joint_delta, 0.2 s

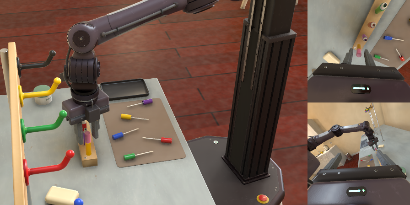R joints 40 63 -38 97 -45 53 -108, 510 -146 1136, 6 100 -7, 92 -8 -39, 110. L joints 87 19 -121 38 -66 23 -143, 640 278 868, 0 0 -100, -98 -20 0, 34. Torso joints 770. Camera 924 1292 1724, -34 -74 -58, -91 40 3

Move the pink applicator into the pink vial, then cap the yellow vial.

L500501500501499500500466
